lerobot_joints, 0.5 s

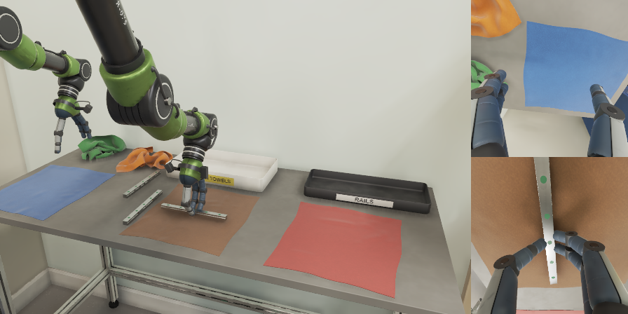R joints 0 22 50 3 -112 4, 499 -216 25, -1 0 -100, 100 -7 -1, 9, tips 0 -13 144, 12 13 146, -12 13 146. L joints 4 49 22 -2 -111 -4, 631 259 138, 0 0 -100, -100 0 0, 126, tips 0 75 145, 12 -74 147, -12 -74 147. Torso joints 835. Base. Camera -403 -595 566, 89 25 -37, 27 -96 0
{"right_j1.pos": -0.1, "right_j2.pos": 21.7, "right_j3.pos": 50.1, "right_j4.pos": 2.8, "right_j5.pos": -111.8, "right_j6.pos": 4.4, "right_grip.pos": 7, "right_thumb_x.pos": 0.0, "right_thumb_y.pos": -12.8, "right_thumb_z.pos": 144.5, "right_index_x.pos": 11.5, "right_index_y.pos": 13.2, "right_index_z.pos": 145.9, "right_middle_x.pos": -11.5, "right_middle_y.pos": 13.1, "right_middle_z.pos": 146.0, "left_j1.pos": 3.5, "left_j2.pos": 48.9, "left_j3.pos": 22.3, "left_j4.pos": -2.4, "left_j5.pos": -111.1, "left_j6.pos": -3.5, "left_grip.pos": 100, "left_thumb_x.pos": 0.0, "left_thumb_y.pos": 75.2, "left_thumb_z.pos": 145.4, "left_index_x.pos": 11.5, "left_index_y.pos": -74.1, "left_index_z.pos": 146.5, "left_middle_x.pos": -11.5, "left_middle_y.pos": -74.1, "left_middle_z.pos": 146.5, "t1.pos": 834.6, "forward.pos": 0.0, "left.pos": 0.0, "turn_left.pos": 0.0}

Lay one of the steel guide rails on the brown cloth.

{"right_j1.pos": -0.1, "right_j2.pos": 22.2, "right_j3.pos": 48.4, "right_j4.pos": 2.8, "right_j5.pos": -110.7, "right_j6.pos": 4.4, "right_grip.pos": 0, "right_thumb_x.pos": 0.0, "right_thumb_y.pos": 11.9, "right_thumb_z.pos": 131.9, "right_index_x.pos": 11.5, "right_index_y.pos": -12.1, "right_index_z.pos": 132.4, "right_middle_x.pos": -11.5, "right_middle_y.pos": -12.0, "right_middle_z.pos": 133.2, "left_j1.pos": 3.5, "left_j2.pos": 48.9, "left_j3.pos": 22.4, "left_j4.pos": -2.5, "left_j5.pos": -111.2, "left_j6.pos": -3.5, "left_grip.pos": 100, "left_thumb_x.pos": 0.0, "left_thumb_y.pos": 75.2, "left_thumb_z.pos": 145.4, "left_index_x.pos": 11.5, "left_index_y.pos": -74.1, "left_index_z.pos": 146.5, "left_middle_x.pos": -11.5, "left_middle_y.pos": -74.1, "left_middle_z.pos": 146.5, "t1.pos": 834.7, "forward.pos": 0.0, "left.pos": 0.0, "turn_left.pos": 0.0}
